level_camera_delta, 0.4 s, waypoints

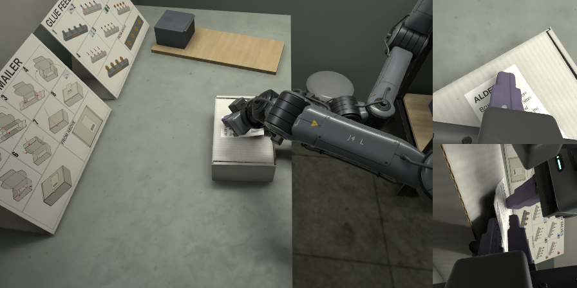R 123 695 631, -98 22 3, -22 -98 1, 12. L 29 697 640, -43 74 52, 69 -11 72, 0. Base. Camera 791, 0 78 63, 100 0 0

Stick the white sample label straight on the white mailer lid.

R527496501500500499500 L501506500499500500500 B500500500
